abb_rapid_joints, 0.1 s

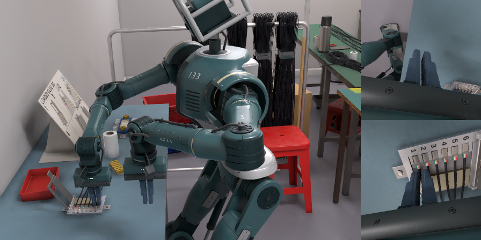R joints 74 4 -94 73 -104 85 -2, 461 23 804, -2 -8 -100, 95 -30 0, 6. L joints 102 70 -106 130 91 -84 -47, 339 266 933, -1 0 -100, 96 -30 -1, 5. Torso joints 375. Base. Camera 542 1271 1598, -27 -88 -39, -95 31 -4
T_ROB_R: MoveAbsJ [74.3,4.3,-94.0,73.0,-103.9,85.3,-2.3], vmax, fine, tool0;
T_ROB_R: g_MoveTo 5.6;
T_ROB_L: MoveAbsJ [102.5,69.8,-106.0,130.4,90.6,-84.4,-47.2], vmax, fine, tool0;
T_ROB_L: g_MoveTo 4.7;
Set_torso [375.2];
Set_base [0.0,0.0,0.0];

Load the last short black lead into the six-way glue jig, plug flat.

T_ROB_R: g_MoveTo 17.1;
T_ROB_L: g_MoveTo 7.3;
Set_base [0.0,-0.2,0.0];
